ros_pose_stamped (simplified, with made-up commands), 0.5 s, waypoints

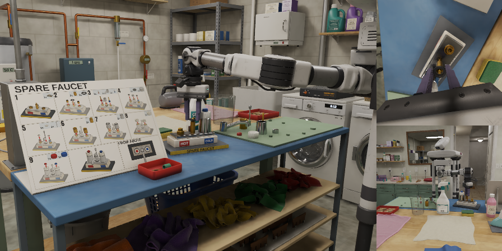R 677 393 979, 0 0 -100, 81 59 0, 31. Base. Camera -339 1082 1208, 82 -54 -21, -55 -84 1
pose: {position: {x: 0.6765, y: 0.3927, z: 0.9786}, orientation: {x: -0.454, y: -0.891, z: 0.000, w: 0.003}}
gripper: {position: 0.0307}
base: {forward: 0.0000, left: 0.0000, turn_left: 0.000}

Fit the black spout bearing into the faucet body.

pose: {position: {x: 0.6767, y: 0.3926, z: 0.9676}, orientation: {x: -0.454, y: -0.891, z: 0.000, w: 0.003}}
gripper: {position: 0.0000}
base: {forward: -0.0001, left: 0.0000, turn_left: 0.000}
